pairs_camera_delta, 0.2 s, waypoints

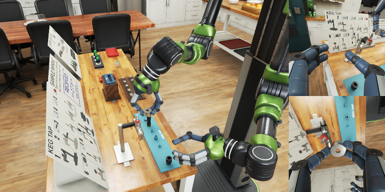R 9 53 789, 1 82 57, 98 -13 17, 25, tips 0 -21 144, 12 22 146, -12 21 146. L 106 168 681, -98 11 17, 7 -58 81, 36, tips 0 27 145, 12 -26 147, -12 -26 146. Base. Camera 735, -1 -82 -57

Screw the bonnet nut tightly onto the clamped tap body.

R: position x=-25 y=+1 z=+4 rotation rx=+0.0 ry=-9.6 rz=-6.8 grip=-15 thumb thumb_x=+0 thumb_y=+10 thumb_z=-4 index index_x=+0 index_y=-10 index_z=-3 middle middle_x=+0 middle_y=-10 middle_z=-3 | L: position x=+0 y=+0 z=+0 rotation rx=+0.0 ry=-0.1 rz=+0.0 grip=+1 thumb thumb_x=+0 thumb_y=+0 thumb_z=+0 index index_x=+0 index_y=-1 index_z=-1 middle middle_x=+0 middle_y=-1 middle_z=+0 | base forward=+0 left=+0 turn_left=+0.0
